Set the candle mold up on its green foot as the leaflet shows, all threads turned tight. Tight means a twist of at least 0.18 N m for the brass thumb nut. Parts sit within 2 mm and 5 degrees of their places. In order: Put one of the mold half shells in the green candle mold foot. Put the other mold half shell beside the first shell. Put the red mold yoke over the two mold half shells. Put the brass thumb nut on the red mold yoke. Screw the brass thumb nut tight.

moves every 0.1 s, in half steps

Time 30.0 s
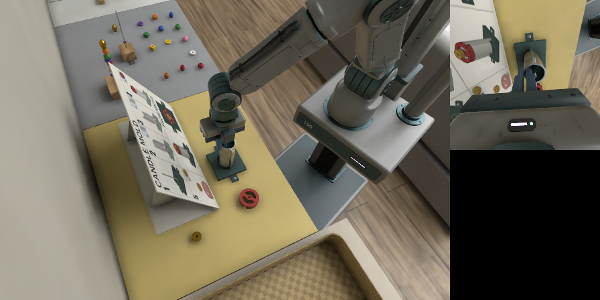C558 R506691371500600501592500539005e572575380

hold
hold
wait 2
R502506500500500500510
R502506500500500500506
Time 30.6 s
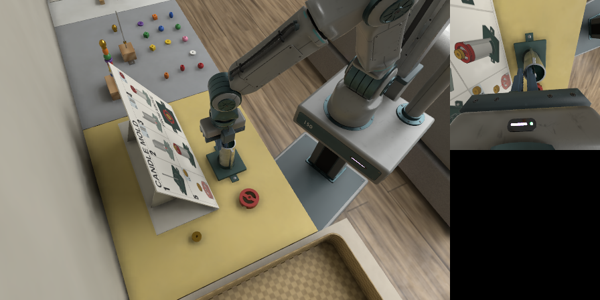C558 R506691371500600501592500539014e572575380

hold
R502502500
hold
hold
hold
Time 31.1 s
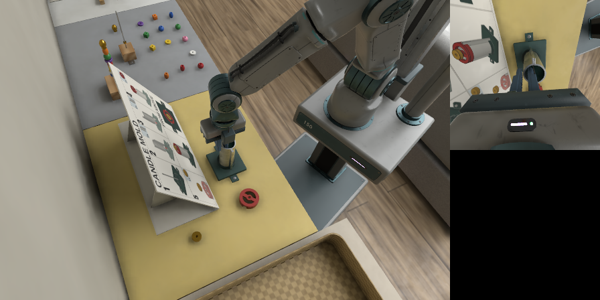C558 R506692371500600501592500539011e572576380

R500490500
R500478500
R500456500
R500438498500502500500
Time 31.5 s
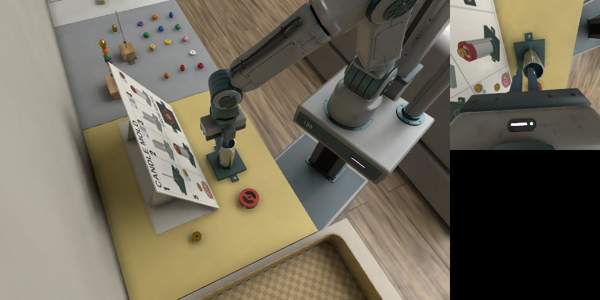C558 R506687371500600501592500539011e575574381

R502442498500512502500
R505462495498526502500
R509482489496550501500e523494493
R514494484494572501500
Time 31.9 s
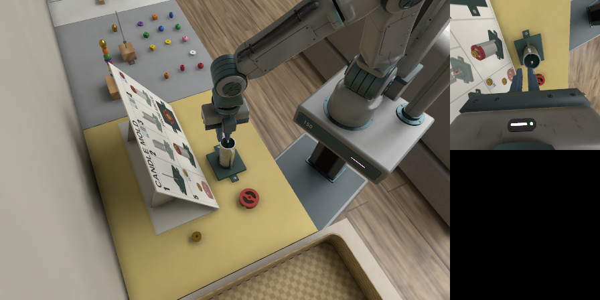C558 R507678369498600500598502519011e581571383

R519500480492584503500
R517500480492590503540
R517500480490590501540
R517500480488590498540
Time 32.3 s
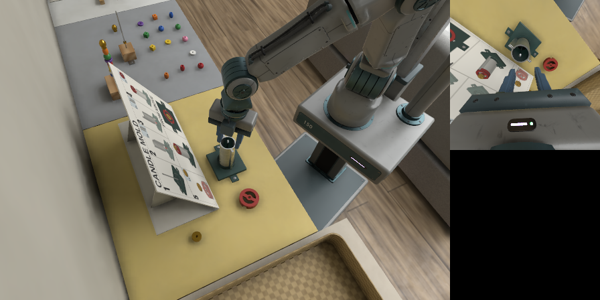C558 R511678365495600495589502455051e586570381

R518500482488590498537
R518500482488590498500e526498487
R519500480486590496500e526498485
R519500478485590494500e524498489
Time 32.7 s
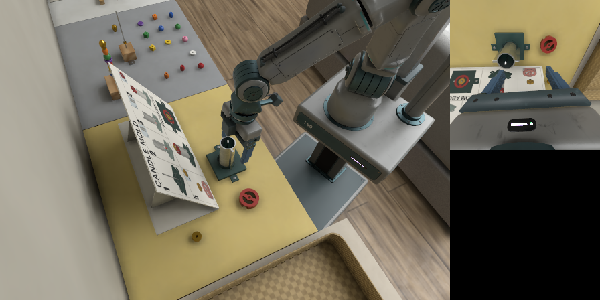C558 R515678361491599491542495409088e591569379

R517500480485590494500e523498491
R517500480485590494500e525500491
R519500480483588492500e526500489
R519500480481588491500
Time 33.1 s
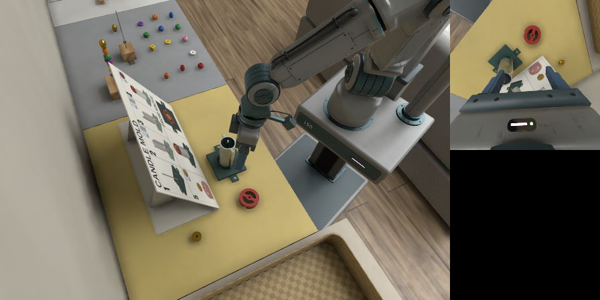C558 R518678356488598486476483404088e596569377

R516500482481588489500
R519500480481588489500
R517500480481588488500
R519502480479586487500e529506480
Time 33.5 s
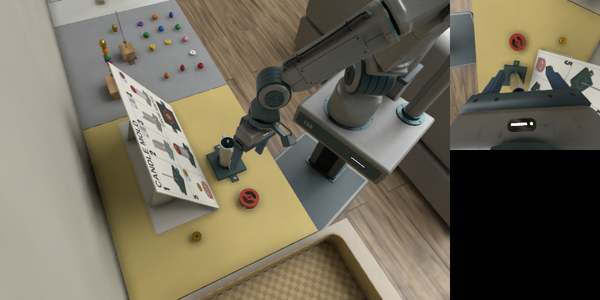C558 R522678352484597481421476443088e602569374

R517506480478586485500e529510476
R519512480478586485500e526512473
R517536480478586483500e513518463
R517562480476584483500e496524453
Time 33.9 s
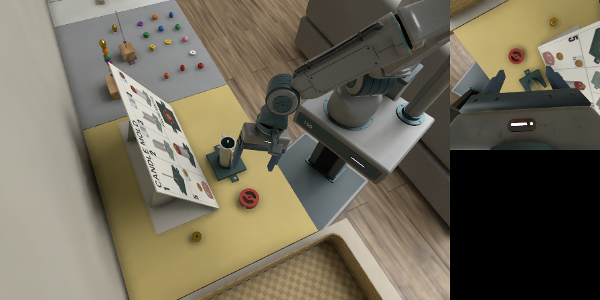C558 R526681348481595477402482507088e607572368

R514584482476582483500e481532445
R516594484478574483500e469538442
R511590489483552488500e465540445
R507574493489530493500
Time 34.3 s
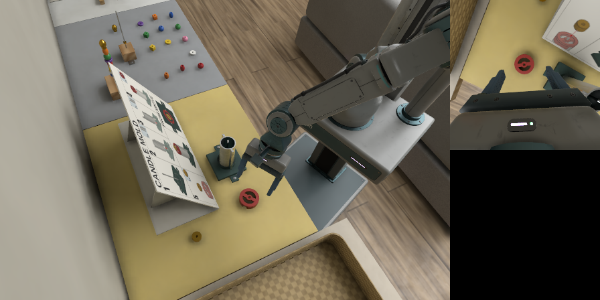C558 R529700344478594473418497557088e601580355

R502544496494514497500
R502520498
R502506500
hold
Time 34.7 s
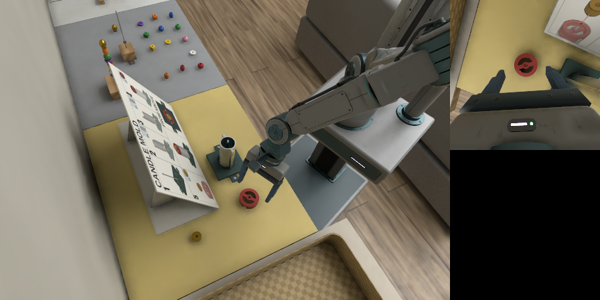C558 R529707344477593472422500562088e598584351

hold
hold
R498504498
R497510496
R493524493
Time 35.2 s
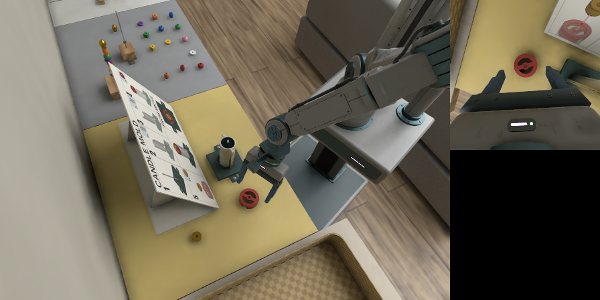C558 R529708344477593472422500562088e598585350

R489536491
R489538489
R491532491
R495518495
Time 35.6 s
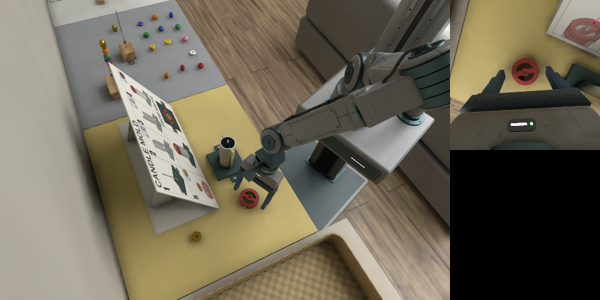C558 R527715342478593472422500562088e594592344

R496508498
hold
hold
R500500500500500500460
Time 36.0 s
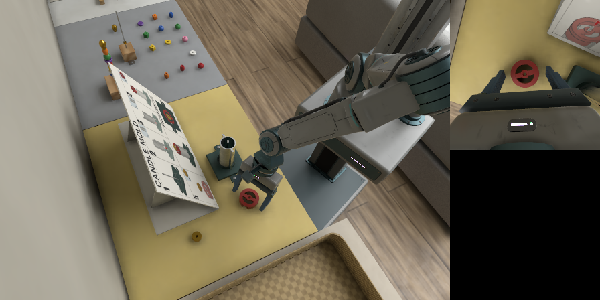C558 R526716341477593472422500562088e593593343

R500500500500500500460
R500500500500500500460
R500500502500500500486
hold
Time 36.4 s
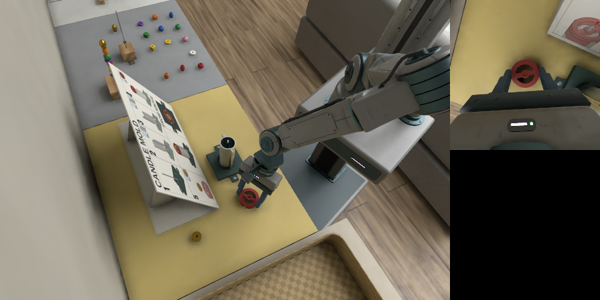C558 R526716341477593472422500562058e593593343

hold
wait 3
R500492500
R500480500
R500454500e518466529
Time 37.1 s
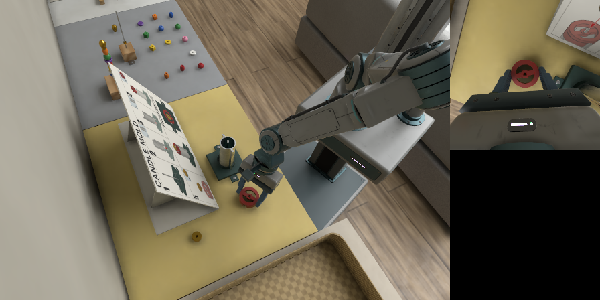C558 R526713341478593472422500562058e594591345

R499430504500498500500e526450548
R491412519500488500500e520442565
R481406540500474500500
R465404566500454500500
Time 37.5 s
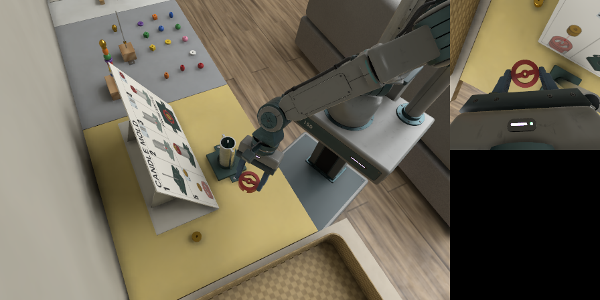C558 R524694347482593469414500550058e598579358

R454404591500440500500
R450414604500434498500
R452428605502432498500
R456456593502438500500
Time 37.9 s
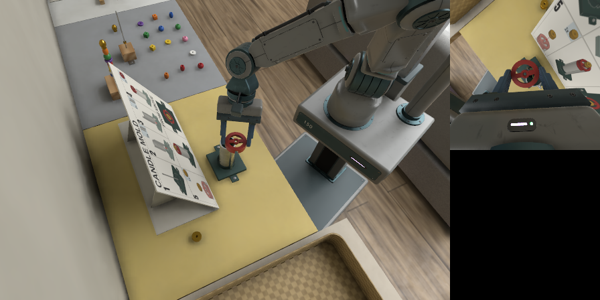C558 R514677368499593464400500504058e588573373

R461484580500446500500
R470504559500458500500e436524498
R478512542500470500500
R489512523500484500500
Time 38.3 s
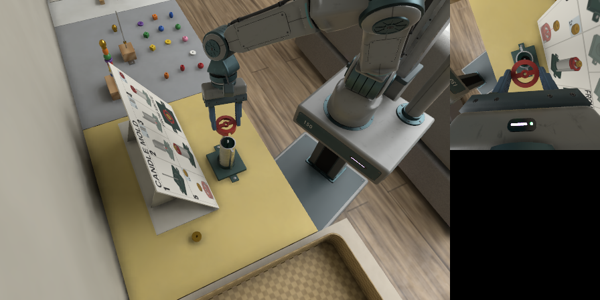C558 R508678380509593465403500476058e575576374

R494508511500492500500
R498504504
R500502502
hold
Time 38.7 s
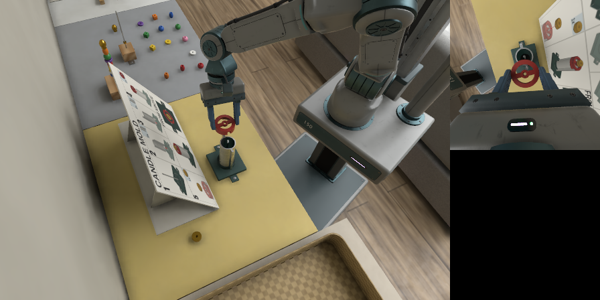C558 R508679381510593465403500474058e572578374

hold
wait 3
R501498494
R504500486
R508502473
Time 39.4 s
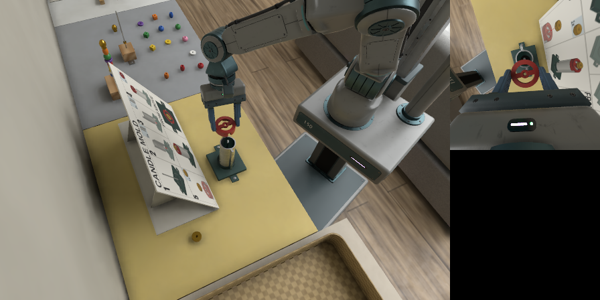C558 R509679379510593465403500474058e573577374

R511506461
R511514463
R508522471
R504524484
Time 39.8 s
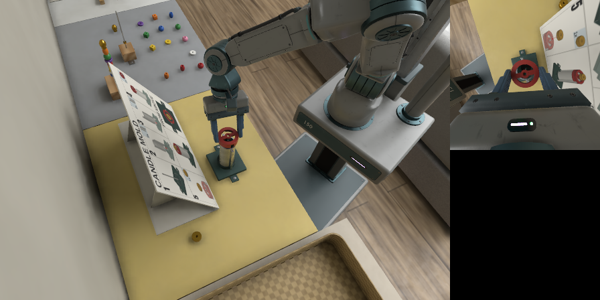C558 R510683372510593465403500474058e575578372

R501522496
R500516500
R500512500
R500514500
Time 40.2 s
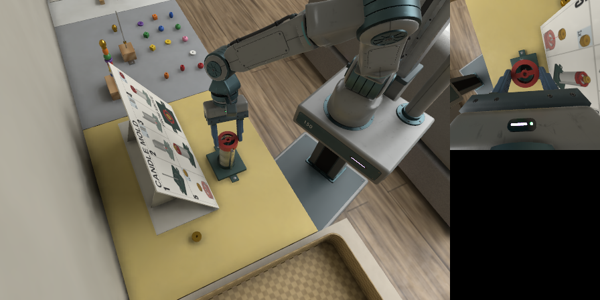C558 R511686371510593465403500474058e573579370

R500518502
R500516502
R500510500
R500506498
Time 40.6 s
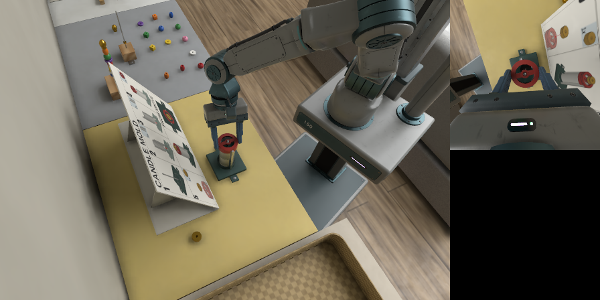C558 R510689372510593465403500474058e571581370

hold
hold
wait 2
R500504500500500502519
hold
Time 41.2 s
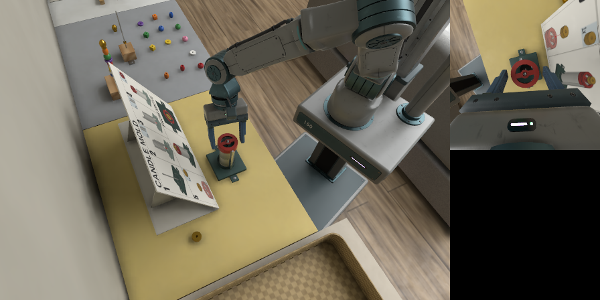C558 R511689372509593465403500474077e571581370

hold
R500498500
hold
hold
hold
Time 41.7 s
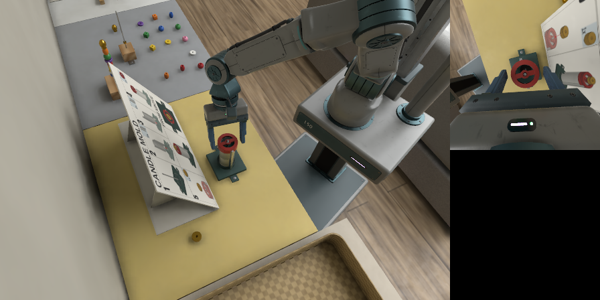C558 R511689372509593465403500474077e571581370

R500490500
R500478500
R502470496500498502500
R506468487501492504500e528486502
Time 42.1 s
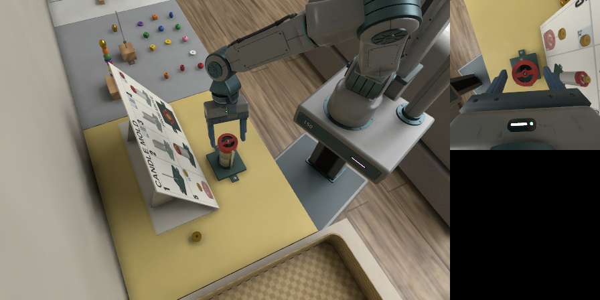C558 R511685371508593465404499474077e574579371

R513480459504474513500
R521494430505452525500
R528500409508432533500
R529498399511422536477
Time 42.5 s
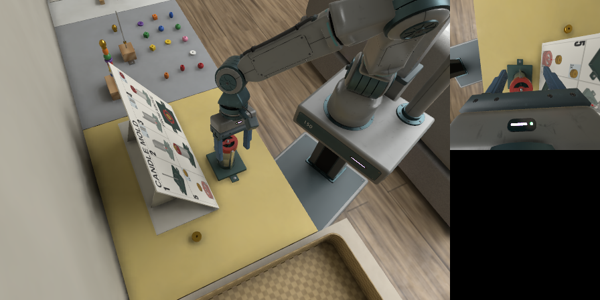C558 R514683358504596471419486444077e584575370

R526498396515416536500
R521500402518414535500
R516500409518414533500e536510468
R513500415520414529500
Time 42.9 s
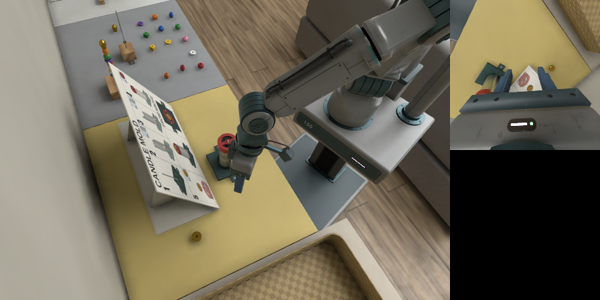C558 R519683337493598483474482405054e593575365

R508500422525412527500
R503500430527412524500
R496500437527414522500
R493500445530414518500
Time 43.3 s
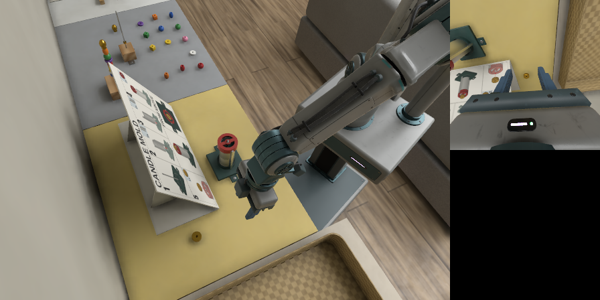C558 R519683321483598495540502408054e597579358

R488500452534414517500
R483500457536416515500
R479500463537416511500e496528465
R474500470539416507500
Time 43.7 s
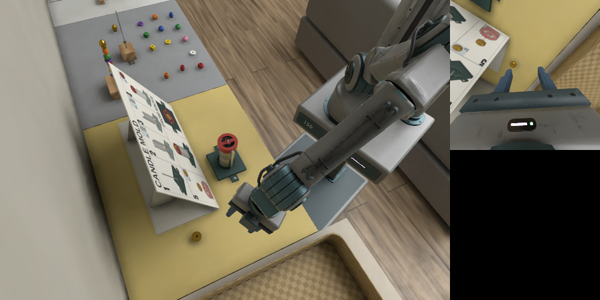C558 R516682312472596507585528455054e596584351

R469502476544416506500
R462502483546418504500
R459508491546420502500
R454522498549422498500
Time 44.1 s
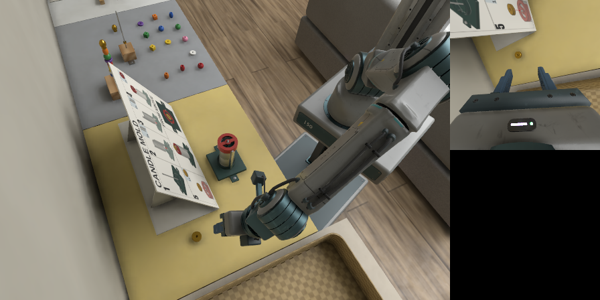C558 R508683308463591519592533523054e591590346

R449550503551422497500
R447574507551424495500
R452588512545436494500
R460588513537452495500
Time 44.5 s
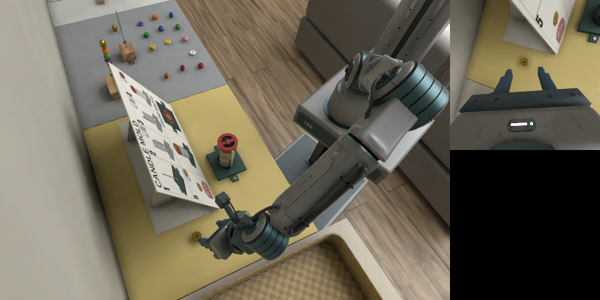C558 R497697310454584529565510575054e583601339

R475570509523472497500e482550471
R490544503508488499500e494530483
R498518500502496500500e499512494
Re500504498
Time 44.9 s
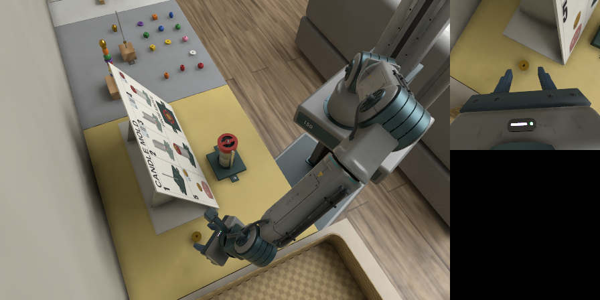C558 R494708311452582531554500584054e580609335

hold
hold
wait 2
R496504501
R490510501498500498500
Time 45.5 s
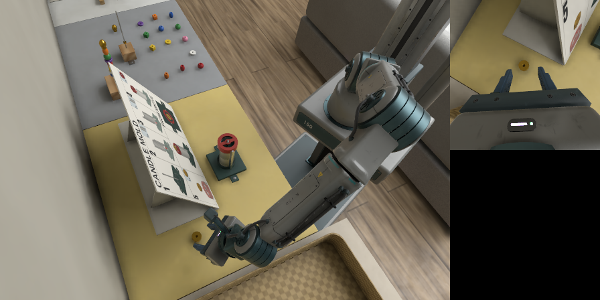C558 R493708311451582531554500584054e580609335

R483522506
R480532512
R480532512
R485526508
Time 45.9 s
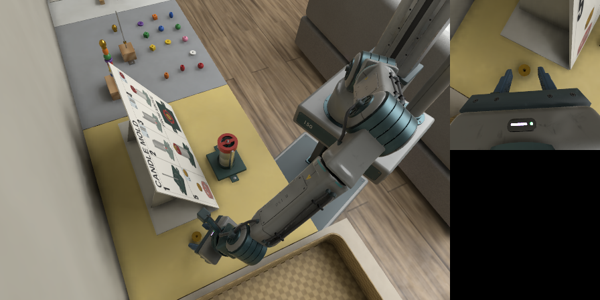C558 R489714313452582531554500584054e576613334

R491514505
hold
R500502502
R500500502500500500460
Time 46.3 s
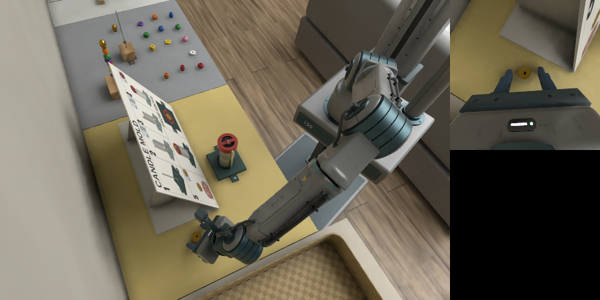C558 R488716313452582531554500584054e575614334

R500500500
hold
hold
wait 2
R500492500
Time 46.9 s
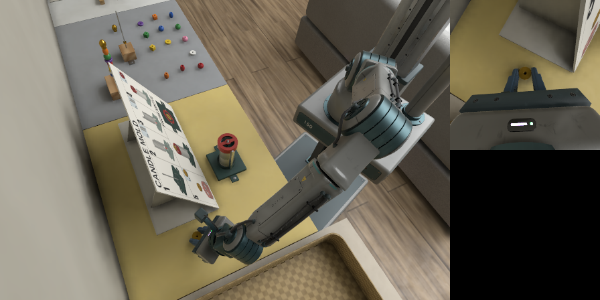C558 R488716313452582531554500584027e575614334

R502482502
R511456509
R525430521
R547410544
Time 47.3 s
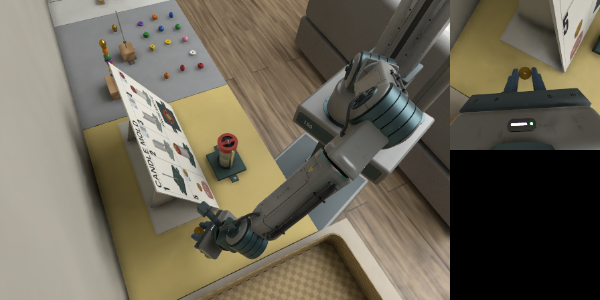C558 R491707315452582530554500584027e578607337

R564404565502500500500
R568402579e572400566
R563402587
R554412594502498500500
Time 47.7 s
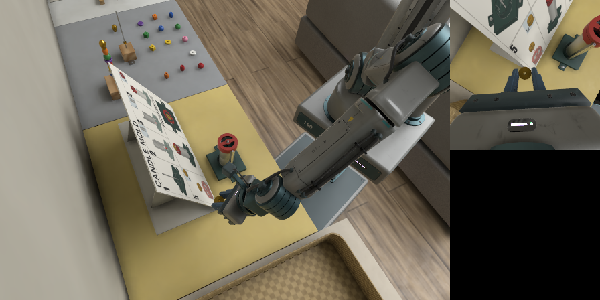C558 R505687331452582530554501584027e592585352

R545426601502492500500
R535452605502472500500
R526476608502450500500
R517492605502438500500
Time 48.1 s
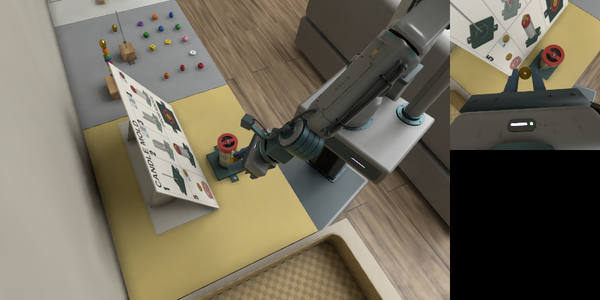C558 R513676353446582520535500594027e600569376

R512496596502434500500
R506500579500442500500
R502500561500452500500
R501500540502468500500
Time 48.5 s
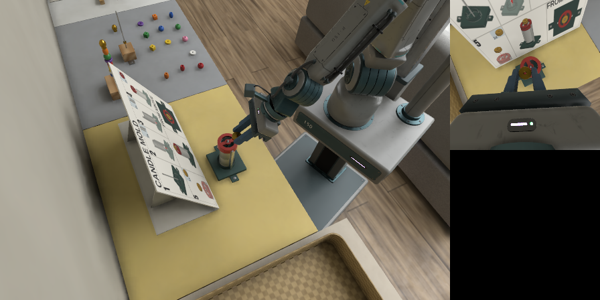C558 R515676370443582495492500600027e602563400

R501500522502482500500
R499500510
hold
hold
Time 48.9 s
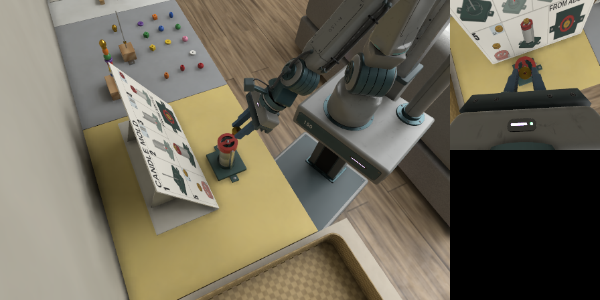C558 R516676373444582491484499599027e602562404

hold
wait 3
R496498499
R492500499
R488500498500498500500
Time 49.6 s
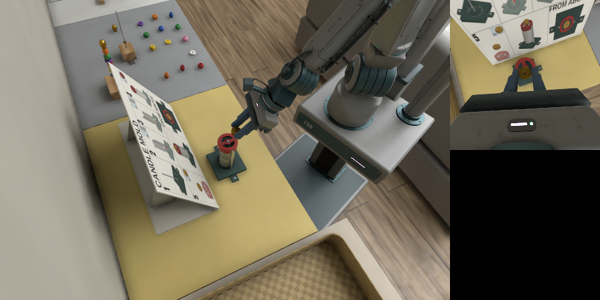C558 R515676373444582491484500599027e602562403

R482502496
R480510495
R480520495
R486526496
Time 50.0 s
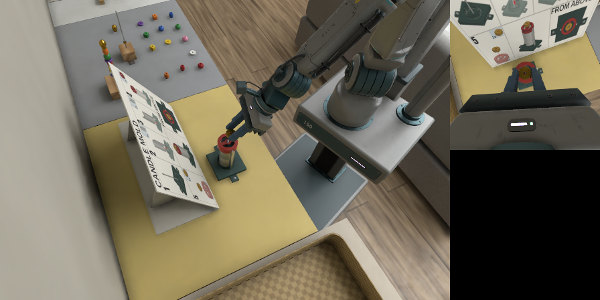C558 R511678372444582491483500599027e599564395

R492528497
R496524498500500500500e498518437
R498518500e495512463
R498512504e498510471
